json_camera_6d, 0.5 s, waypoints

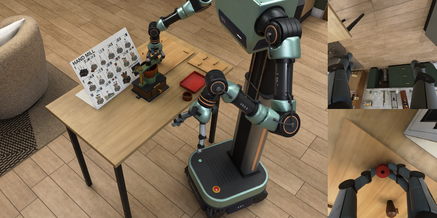R -51 -304 2146, 2 68 73, -99 -6 9, 25, tips 0 -22 145, 12 21 147, -12 20 146. L 88 98 1239, -36 79 49, 52 61 -60, 126, tips 0 75 145, 12 -74 147, -12 -74 147. Base. Camera 1382, -2 -69 -73
{"right": {"position": [-0.051, -0.304, 2.146], "rotation": [-0.103, 0.727, -0.679, -0.994, -0.062, 0.085], "gripper": 0.025, "thumb": [0.000, -0.022, 0.145], "index": [0.012, 0.021, 0.147], "middle": [-0.012, 0.020, 0.146]}, "left": {"position": [0.088, 0.098, 1.239], "rotation": [0.771, -0.041, 0.636, 0.523, 0.610, -0.595], "gripper": 0.126, "thumb": [0.000, 0.075, 0.145], "index": [0.012, -0.074, 0.147], "middle": [-0.012, -0.074, 0.147]}, "base": [0.000, 0.000, 0.000]}

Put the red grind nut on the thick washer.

{"right": {"position": [-0.052, -0.315, 2.136], "rotation": [-0.103, 0.727, -0.679, -0.994, -0.061, 0.086], "gripper": 0.008, "thumb": [0.000, -0.014, 0.142], "index": [0.012, 0.014, 0.145], "middle": [-0.012, 0.014, 0.145]}, "left": {"position": [0.088, 0.098, 1.239], "rotation": [0.771, -0.042, 0.635, 0.523, 0.610, -0.595], "gripper": 0.126, "thumb": [0.000, 0.075, 0.145], "index": [0.012, -0.074, 0.147], "middle": [-0.012, -0.074, 0.147]}, "base": [0.000, 0.000, 0.000]}
